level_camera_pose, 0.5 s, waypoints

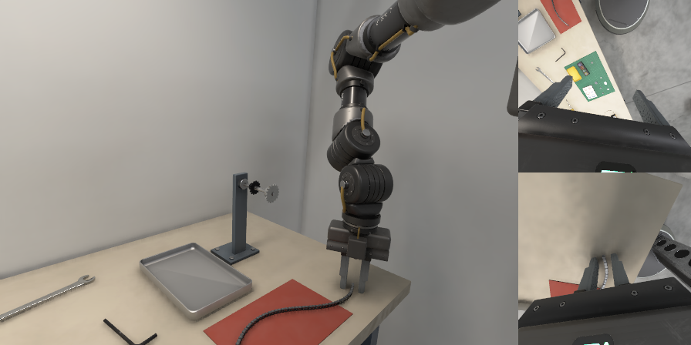R 199 350 532, 0 100 0, 93 0 -36, 24. L -98 -85 139, 0 100 0, 9 0 -100, 110. Camera 362, 1 23 97, 100 -3 0
R550587383500600500593500464024 L475479285500600500509500400110

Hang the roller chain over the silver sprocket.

R550587383500600500593500464000
